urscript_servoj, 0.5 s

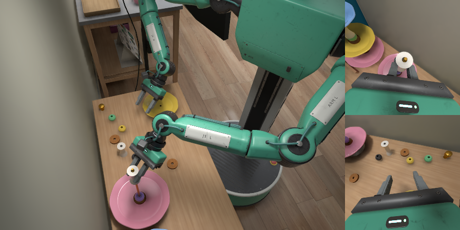R joints 19 80 -70 128 -9 -52 -83, 432 -405 118, 71 -9 -70, -12 -99 1, 60. L joints 71 -3 -84 68 27 -70 -109, 746 -149 257, 71 -8 -70, -11 -99 0, 23. Torso joints 744. Base. Camera 956 170 1051, -48 -37 -79, -62 79 1
servoj([0.3261, 1.3999, -1.2193, 2.2320, -0.1560, -0.9151, -1.4483]) # right
rq_move(116) # right
servoj([1.2386, -0.0483, -1.4599, 1.1820, 0.4728, -1.2276, -1.9006]) # left
rq_move(202) # left
set_torso([0.744])
set_base([0.000, 0.000, 0.0000])

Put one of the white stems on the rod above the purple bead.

servoj([1.1084, -0.0934, -1.5315, 1.0164, 0.3571, -1.0605, -1.8412]) # left
rq_move(255) # left
set_base([0.000, 0.000, -0.0002])
